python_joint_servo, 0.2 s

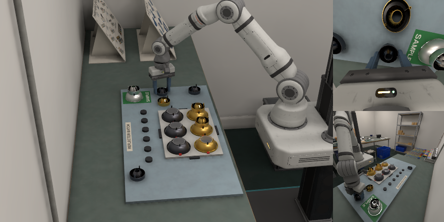R joints 31 40 92 0 48 -135, 559 -302 31, 0 0 -100, 97 24 0, 54. Torso joints 420. Base. Camera 772 1612 1166, -10 -83 -54, -99 12 0
arm.servo_j([0.545, 0.692, 1.612, 0.001, 0.844, -2.361])
arm.gripper.move(0.054)
torso.move(0.420)
base.move(0.000, 0.000, 0.000)

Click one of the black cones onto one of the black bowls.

arm.servo_j([0.543, 0.682, 1.614, 0.001, 0.851, -2.355])
arm.gripper.move(0.052)
